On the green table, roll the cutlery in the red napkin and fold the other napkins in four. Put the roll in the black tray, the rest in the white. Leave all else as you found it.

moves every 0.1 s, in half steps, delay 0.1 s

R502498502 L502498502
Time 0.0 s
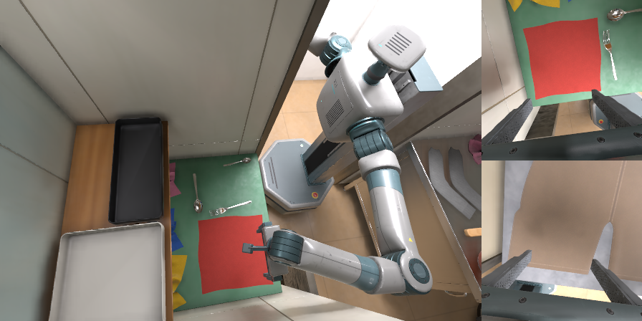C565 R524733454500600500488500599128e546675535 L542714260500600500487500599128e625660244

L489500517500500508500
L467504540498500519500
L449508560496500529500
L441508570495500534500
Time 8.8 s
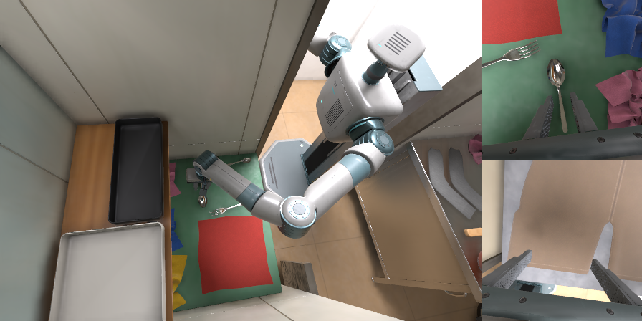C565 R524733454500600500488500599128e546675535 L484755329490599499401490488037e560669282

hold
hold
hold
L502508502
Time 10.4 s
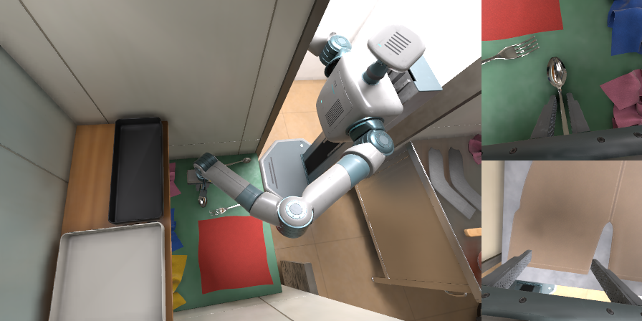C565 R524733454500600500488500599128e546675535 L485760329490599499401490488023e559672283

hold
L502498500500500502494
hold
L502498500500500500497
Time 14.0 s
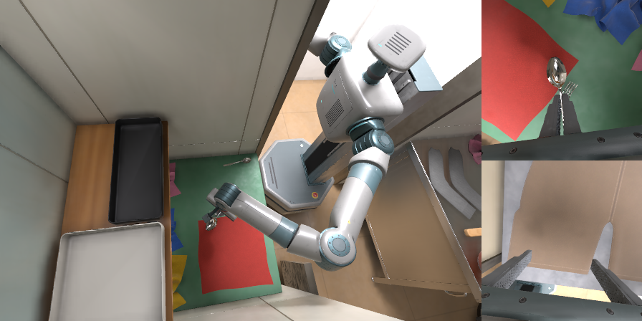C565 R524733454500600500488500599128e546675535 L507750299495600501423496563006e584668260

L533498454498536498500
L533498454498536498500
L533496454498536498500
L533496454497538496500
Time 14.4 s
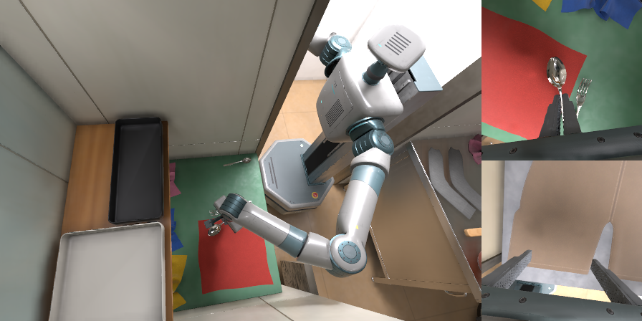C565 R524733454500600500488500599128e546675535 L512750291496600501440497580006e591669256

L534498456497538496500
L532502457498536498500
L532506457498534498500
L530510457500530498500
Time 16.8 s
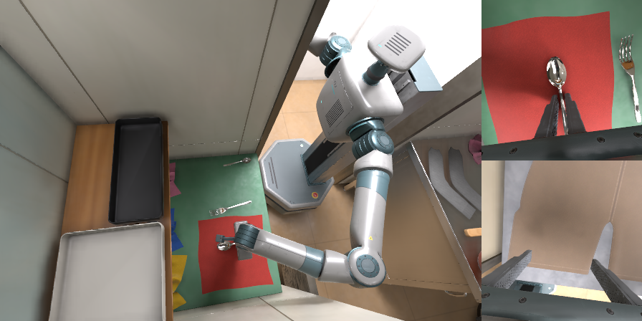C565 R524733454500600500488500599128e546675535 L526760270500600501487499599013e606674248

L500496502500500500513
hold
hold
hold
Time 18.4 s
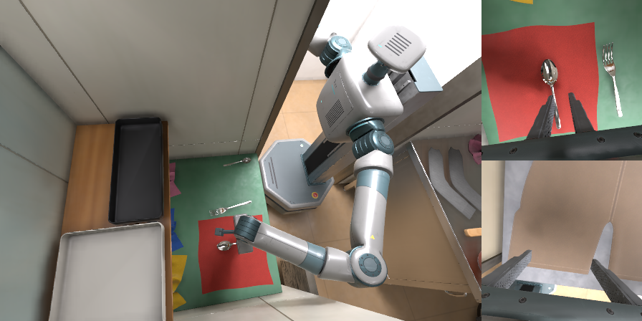C565 R524733454500600500488500599128e546675535 L524751278500600501484499599030e605671249

L483494595500488500500
L485494593502488500504
L486498589502488500500
L487504583500488500500
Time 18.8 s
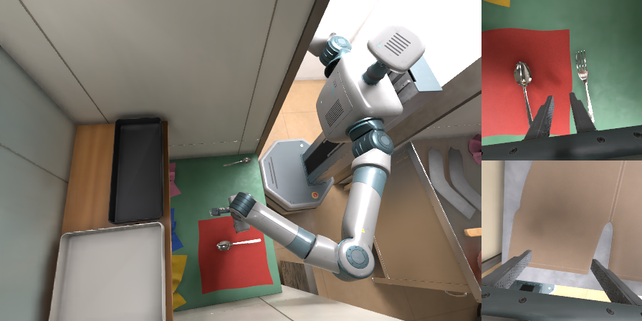C565 R524733454500600500488500599128e546676535 L521751294500600500476500597034e596669253

L489514574500492500500e449496529
L492522561
L498518537
hold
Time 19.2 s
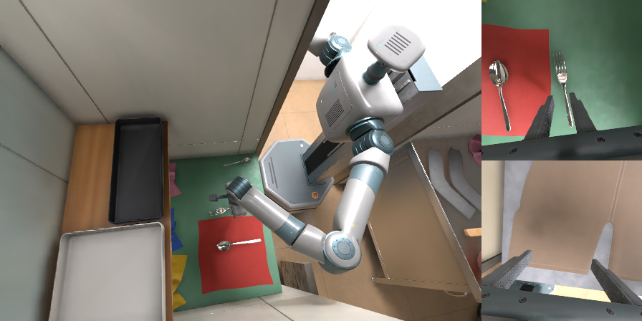C565 R524733454500600500487500599128e546675535 L519753307500600500472500596034e587669258

L501500504
hold
hold
L502512500500498500500
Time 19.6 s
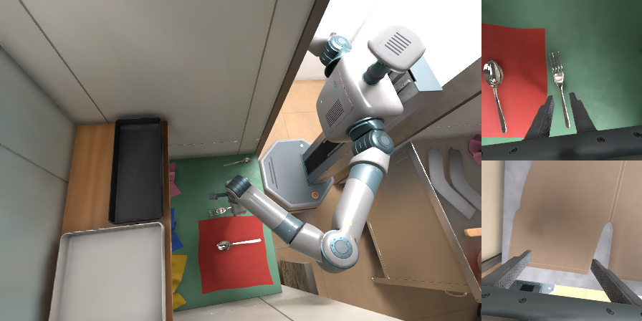C565 R524733454500600500487500599128e546675535 L519754308500600500472500596034e586669258

L502524500
L502534498500498500500
L500534498500498500500
hold
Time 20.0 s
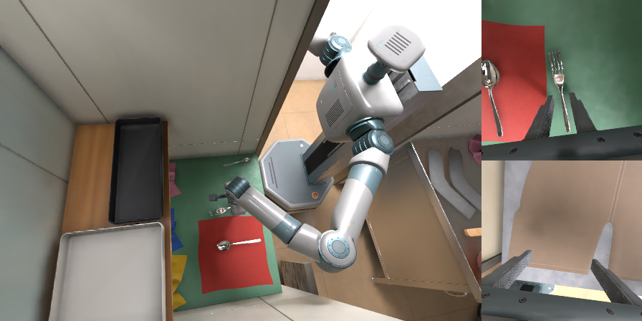C565 R524733454500600500488500599128e546675535 L519759308500600500471500596034e586671259

L502510500
hold
hold
hold
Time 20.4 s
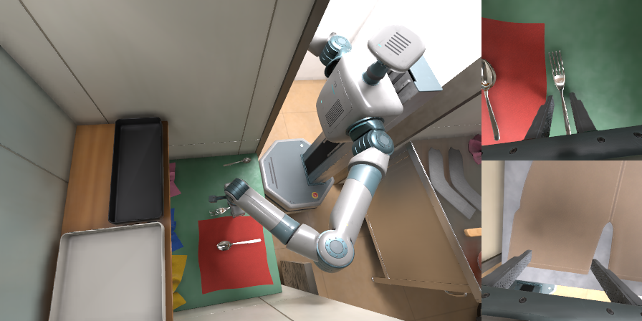C565 R524733454500600500488500599128e546675535 L519761308501600500470500596034e585672259

L502498502500500502493
hold
L502498502500500500493
hold
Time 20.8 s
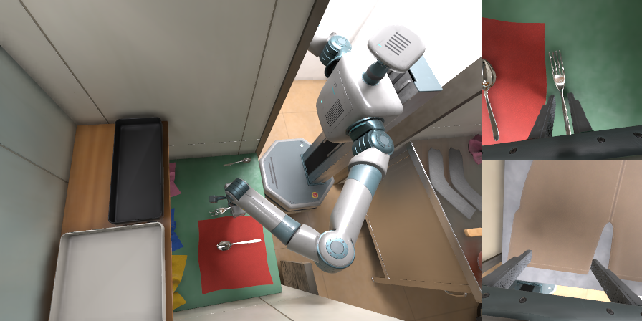C565 R524733454500600500488500599128e546675535 L519761308500600501470499596023e586673258

L500498502500500500493
hold
L502498500500500500494
L502498500
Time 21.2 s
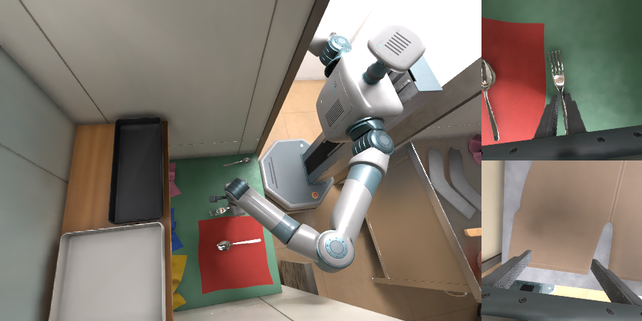C565 R524733454500600500488500599128e546675535 L519761308500600501470500596009e585673259

L502498500500500500497
hold
L502498502500500500497
hold
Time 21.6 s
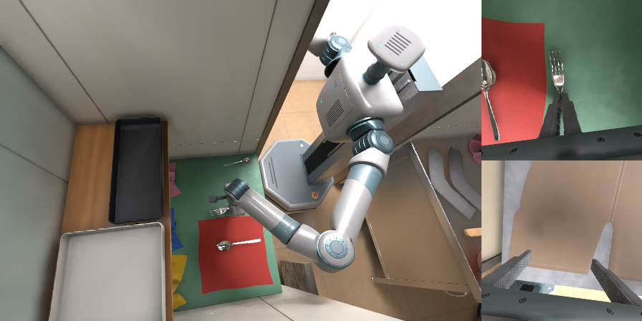C565 R524733454500600500488500599128e546675535 L519761308500600501470500596007e585673259

hold
hold
L501480496
L502462491
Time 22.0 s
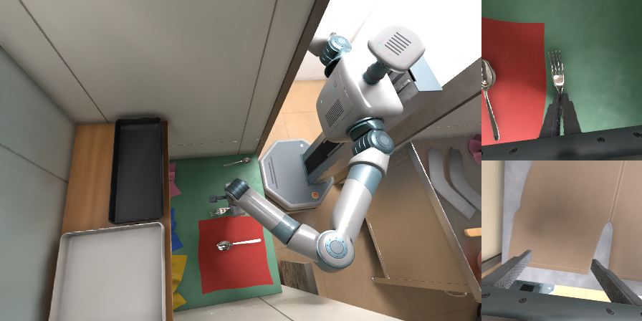C565 R524733454500600500488500599128e546675535 L519761308500600501470500596006e585673259

L505452483
L509456474
L511466457498504502500
L514476440499508504500e542492477
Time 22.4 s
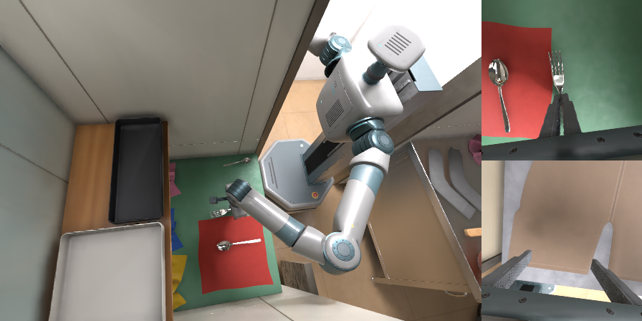C565 R524733454500600500488500599128e546675535 L519754304500600501471500596006e588670257

L517486425499510504500e551494473
L521492416499510504500
L520496412499512504500
L522498412499512504500
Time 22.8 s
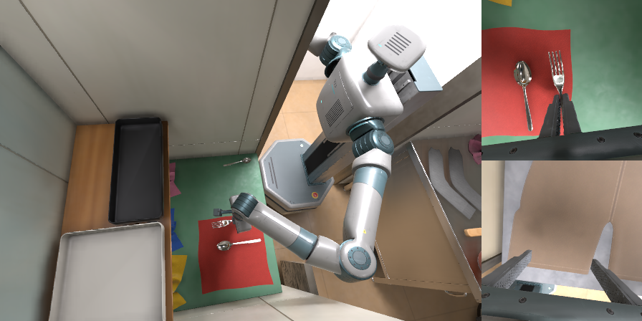C565 R524733454500600500488500599128e546675535 L522751291497600500477499597006e597669252

L519500414499512504500
L518504423498510502500
L515512437498508502500
L512518452
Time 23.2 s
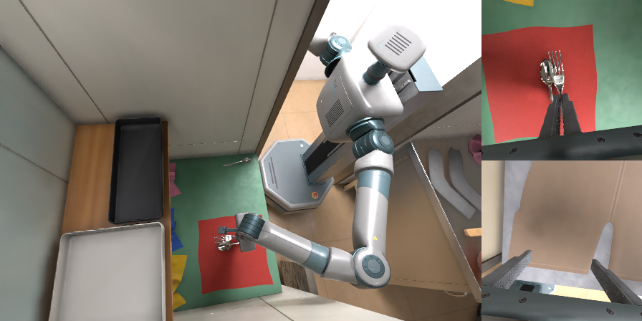C565 R524733454500600500488500599128e546675535 L525752275495600500484499599006e608672248

L508514472
hold
hold
hold
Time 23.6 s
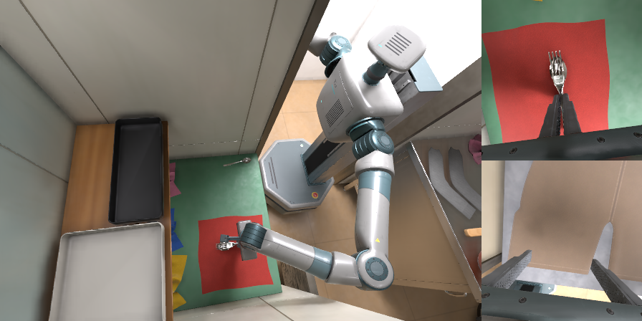C565 R524733454500600500488500599128e546675535 L527755270495600500485499599006e611674246

L502498502
hold
hold
L500502502
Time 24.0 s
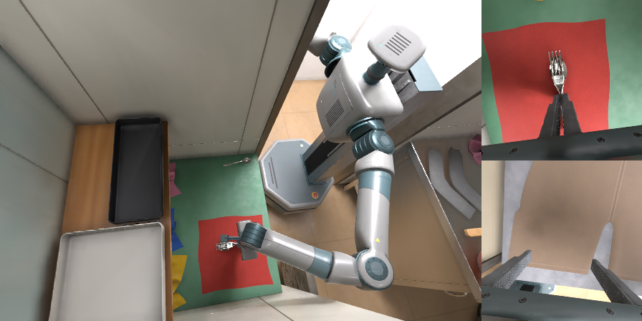C565 R524733454500600500488500599128e546675535 L527755270495600500485499599006e611674246

L500504502
L500506502
L500506502
L500506502
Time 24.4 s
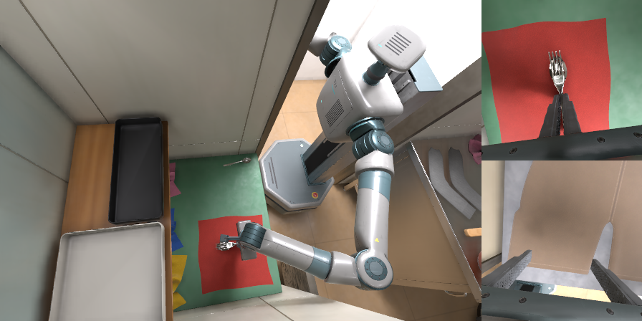C565 R524733454500600500488500599128e546675535 L527756270495600500485499599006e611674246

L500506502
L502506502
L502506502
L503506504
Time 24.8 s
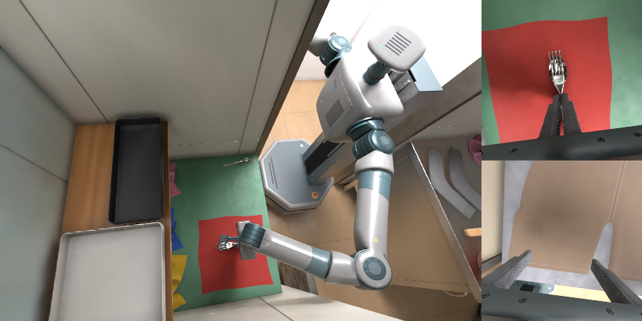C565 R524733454500600500488500599128e546675535 L526758270495600500485499599006e610675246

hold
hold
hold
hold
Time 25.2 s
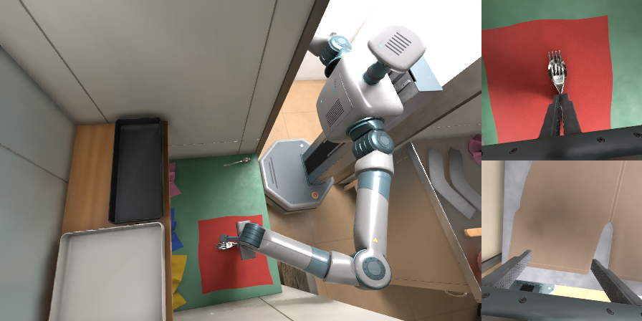C565 R524733454500600500488500599128e546675535 L527759270495600500485499599006e610675246

hold
L502498500500500500506
hold
hold
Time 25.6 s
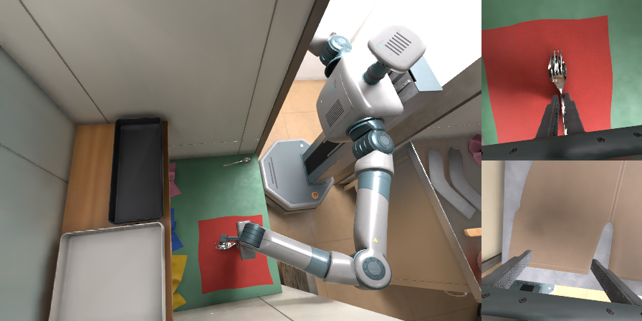C565 R524733454500600500488500599128e546675535 L527759270495600500485499599012e610675246

L500498502
L500498502500500500507
Le491490504
L502498502500500500507
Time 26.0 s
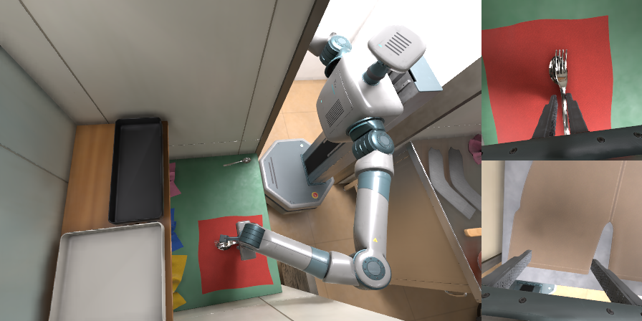C565 R524733454500600500488500599128e546675535 L526759270495600500485499599019e610675246

hold
L502492502
L500468502
L500444502
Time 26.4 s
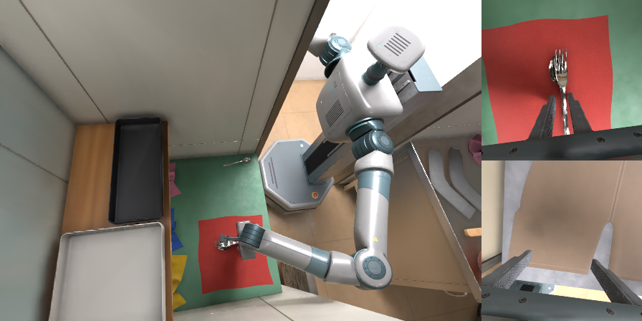C565 R524733454500600500488500599128e546676535 L527758270495600500485499599026e610674247

L502450502
hold
L502492502
hold
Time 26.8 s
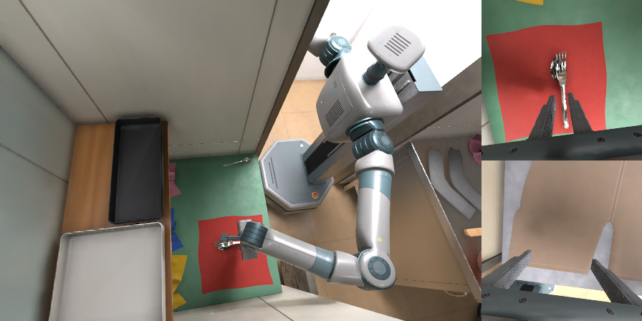C565 R524733454500600500488500599128e546676535 L527751270495600500485499599026e611672246

hold
L502496540504498501500
L502494579511496502500
L502492608515496501500
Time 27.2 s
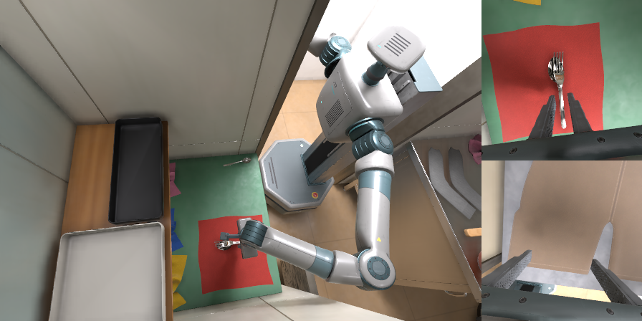C565 R524733454500600500488500599128e546676535 L527751274495600502484497599026e611672246

L503490612515496501500
L504490614515496501500e464492514
L504492614516496501500
L504492614516496501500
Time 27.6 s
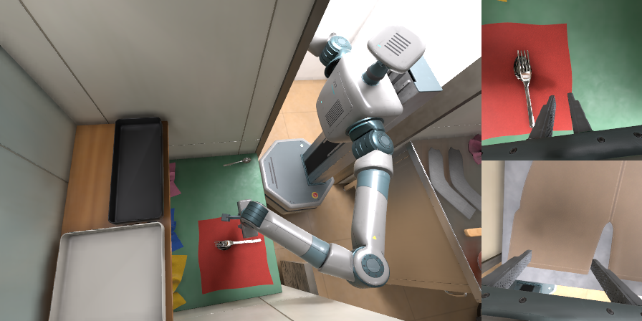C565 R524733454500600500488500599128e546676535 L527750294494599510482489598026e607672248

L503492612516496501500
L503490612516496501500
L503490612516496501500e459494519
L503492612516498501500
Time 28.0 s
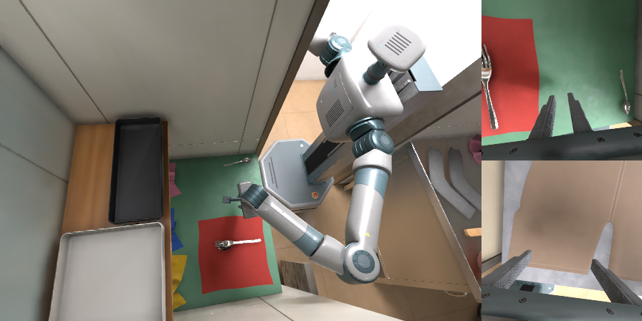C565 R524733454500600500488500599128e546675535 L527749314493598520479479596026e600671250

L503492610516498501500
L503496612516496501500
L503500612515496501497
L503510610510498500500e436504538
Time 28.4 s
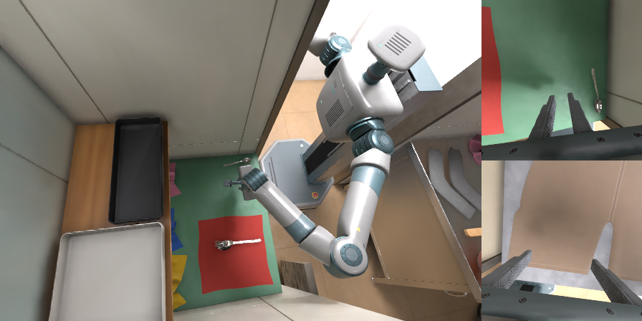C565 R524733454500600500488500599128e546675535 L527748334492595529477470593026e592671254

L505520609506500501496e431504543
L505532609e425508551
L505534603
L503524571
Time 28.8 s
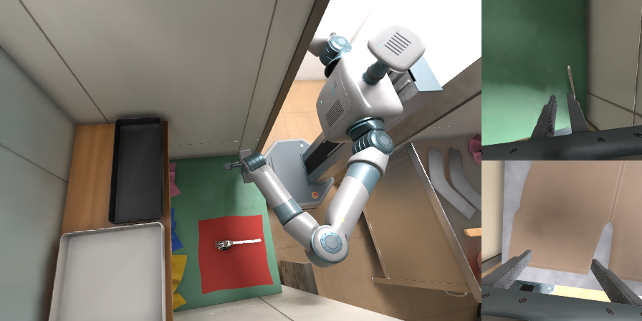C565 R524733454500600500488500599128e546675535 L528752354492594532477467592022e581671262

hold
hold
L504498499
hold
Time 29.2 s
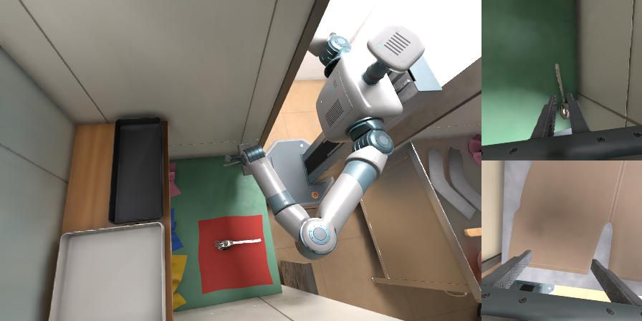C565 R524733454500600500487500599128e546675535 L528755361492594532477467591022e574673267

L502500500500500500496
L500502502
L501506504
L501510504
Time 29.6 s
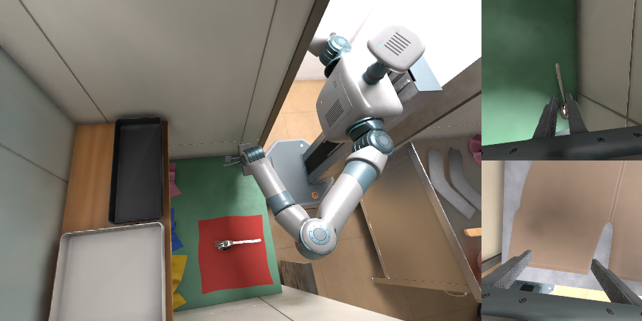C565 R524733454500600500488500599128e546675535 L528755361492594532477467591018e574673267

L501512504
L501512504
L501512506
L501510506
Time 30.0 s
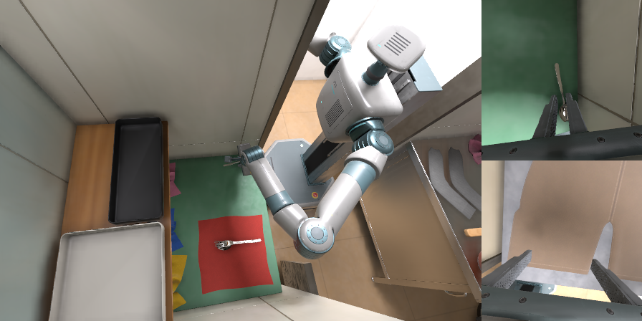C565 R524733454500600500488500599128e546675535 L528757362492594532477467591018e573674268

L501510506
L501510504
L500508502
L500508502
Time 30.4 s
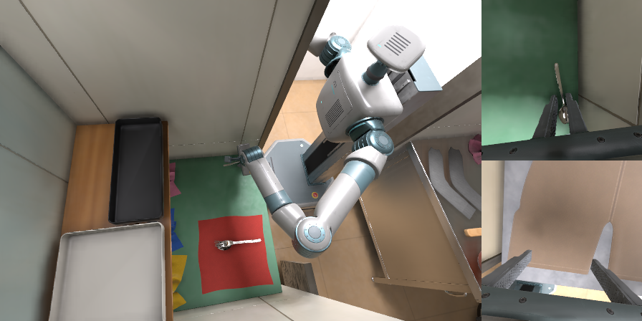C565 R524733454500600500488500599128e546675535 L528760363492594532477467591018e572676268

L502506502
hold
L502500502
hold
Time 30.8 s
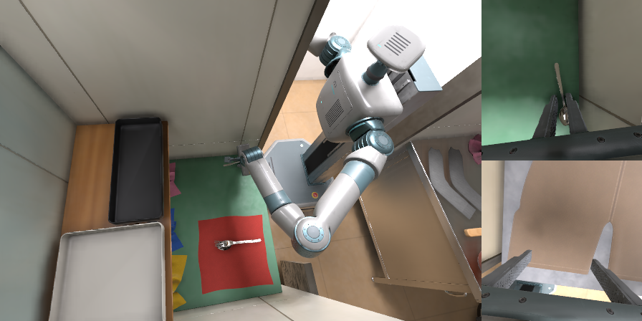C565 R524733454500600500488500599128e546675535 L528761363492594532477467591018e572676269

hold
L502498500500500500493
hold
L502498500500500500496
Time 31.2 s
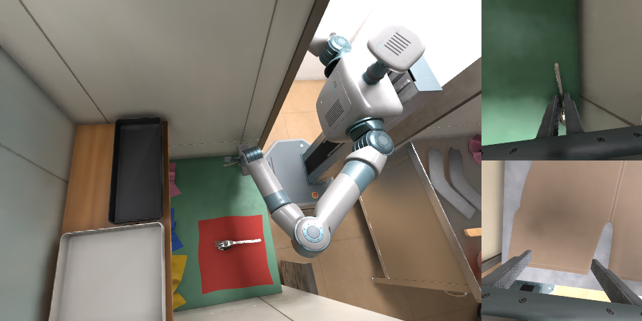C565 R524733454500600500488500599128e546675535 L528761363492594532477467592012e572676269

hold
L502498500500500500497
hold
hold
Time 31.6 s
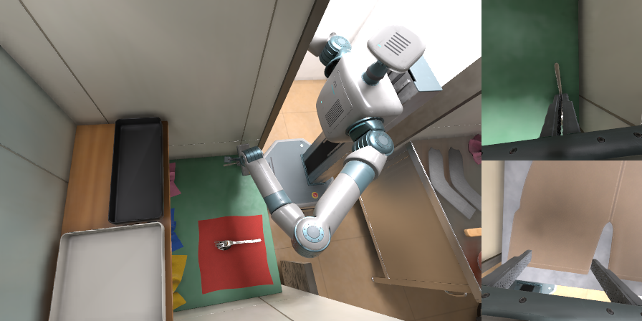C565 R524733454500600500488500599128e546675535 L528761363492594532477467591005e572676269

L502498502500500500504
hold
hold
hold
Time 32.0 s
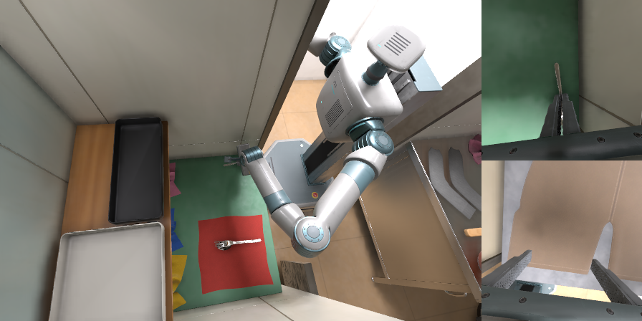C565 R524733454500600500488500599128e546675535 L528761363492594532477467592005e572676269

hold
hold
L502478479
L502456461
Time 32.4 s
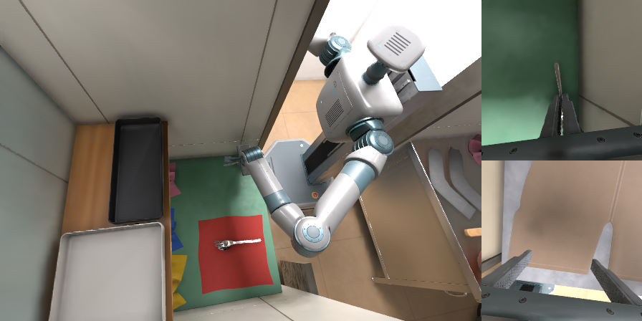C565 R524733454500600500488500599128e546675535 L528761363492594532477467592005e572676269

L501438447e542466467
L503438446
L503458465
L503480483
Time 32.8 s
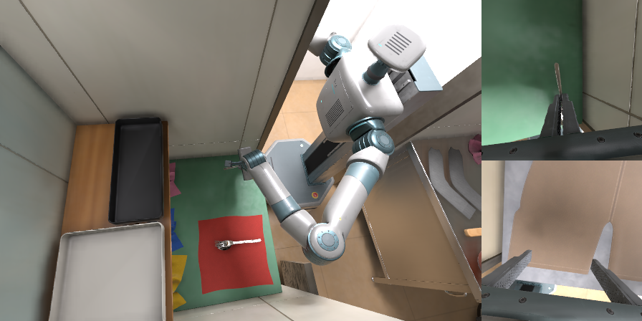C565 R524733454500600500488500599128e546675535 L528751354492594532477467591005e578672263

hold
hold
hold
L503498487496514503500
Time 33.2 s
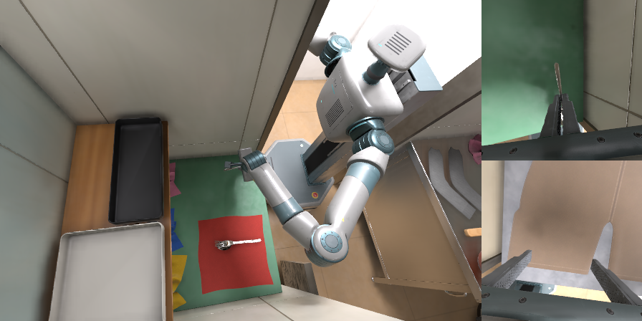C565 R524733454500600500488500599128e546675535 L528750353492594532477467592005e580671262

L505498474495530505500
L505498464493542506500
L504498462491544506500
L504498462491544506500
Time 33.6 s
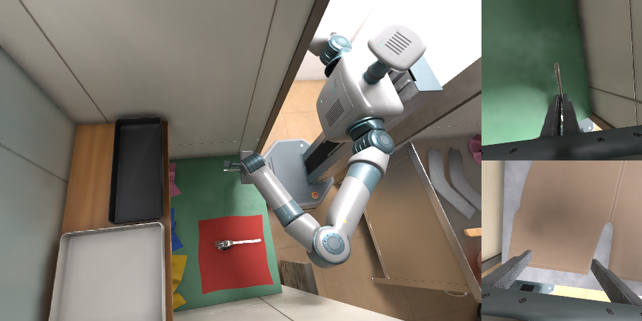C565 R524733454500600500487500599128e546675535 L528749348496595530495469595005e582671261

L504498462491544506500
L506498462491544504500
L504498462491544504500e504494497
L502498463491544506500e502492500
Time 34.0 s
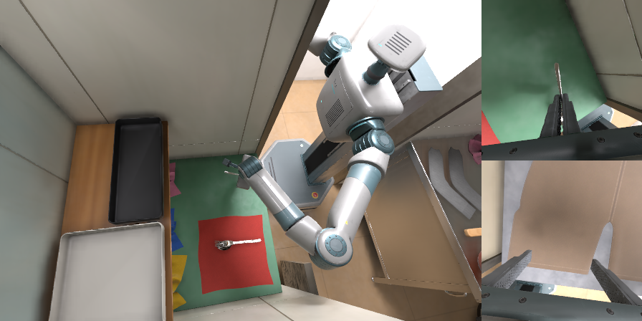C565 R524733454500600500488500599128e546675535 L529749341500597526522475594005e583671260

L504496462491544506500
L504496462491544506500
L504498460491544506500
L502498461491544506500
